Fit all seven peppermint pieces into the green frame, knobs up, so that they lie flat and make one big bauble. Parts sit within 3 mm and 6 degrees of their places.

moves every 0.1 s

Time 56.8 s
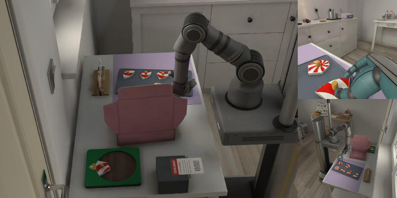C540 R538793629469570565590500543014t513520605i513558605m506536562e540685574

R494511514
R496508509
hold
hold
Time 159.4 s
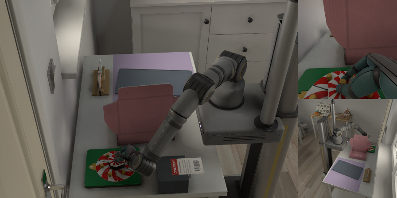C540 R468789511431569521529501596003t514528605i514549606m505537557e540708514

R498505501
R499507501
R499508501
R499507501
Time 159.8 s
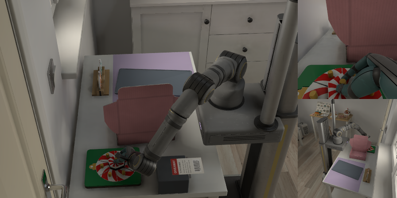C540 R468791511431570518527502596003t514528605i514549606m505537557e540708514

R500504500
hold
hold
hold
R500502501
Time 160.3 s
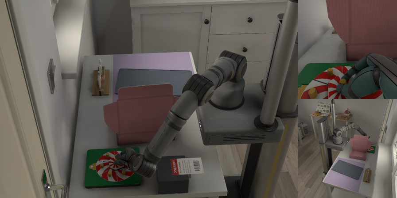C540 R468792511431570518527502596003t514528605i514549606m505537557e540709514

R500504501
R500506501
R499505501
R500504501
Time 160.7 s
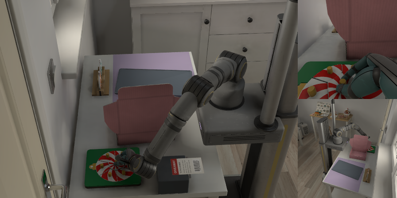C540 R468794511431570518527502596003t514528605i514549606m505537557e539710514

R500502501500500501500
hold
hold
R500500501
hold
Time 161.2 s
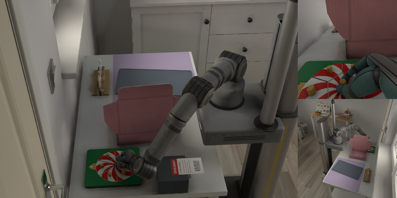C540 R468795511430570518527502596003t514528605i514549606m505537557e539711514

hold
hold
Rt501503499i500496499
Rt500501500i500499500
Rt500499500i500501500
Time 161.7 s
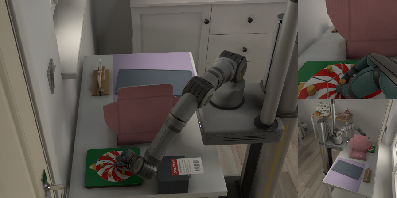C540 R468795511430570518527502596004t514527605i513549606m505537557e539711514

Rt500499500i500501500
Rt500498500i500502500
Rt500498500i500503500
Rt500495500i500507500m500500501
Ri500507499m500500502
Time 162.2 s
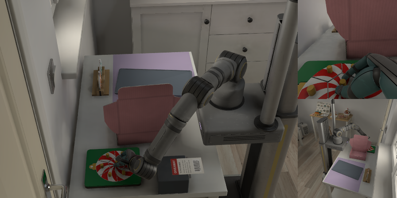C540 R468795511430570518527502596008t513524605i514553606m505537557e539711514

Ri499505499
Rt499499500m500500502
Rm500500502
Rm500500502
R500499501m500500502
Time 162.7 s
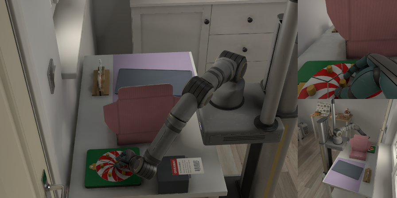C540 R468795511430570518527502596014t513521605i513558605m505537560e539711514

R500495501501500500500m500500502
R499490501502500499500e504496499
R499483500
R499477500
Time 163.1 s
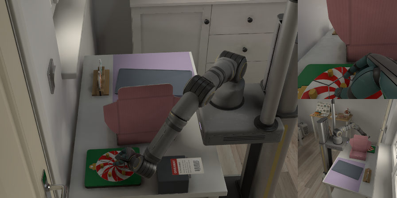C540 R468791511431570519526500596014t513521605i513558605m505536562e540710514

R500469501
R500462501
R500459501
R500461501
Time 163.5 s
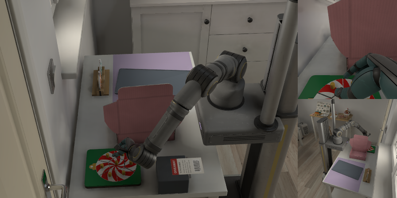C540 R468778511431570519526500596014t512521605i513558605m505536562e542700516

R500468501
R500476501
R500486501
hold
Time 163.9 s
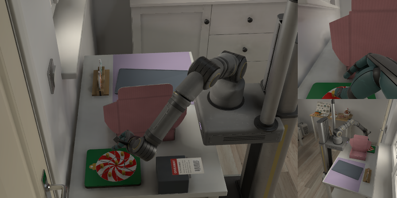C540 R468770511431570519527500596014t512521605i513558605m505536562e544694518

R499498501
hold
hold
hold
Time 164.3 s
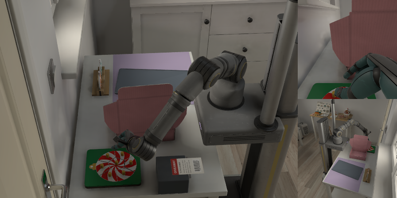C540 R468770511431570519527500596014t512521605i513558605m505536562e543694518

hold
hold
hold
hold
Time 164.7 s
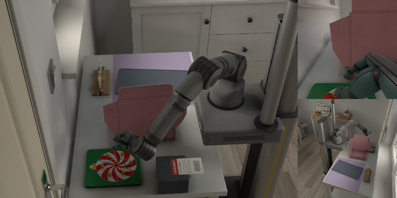C540 R468770511431570519527500596014t512521605i513558605m505536562e543694518

done
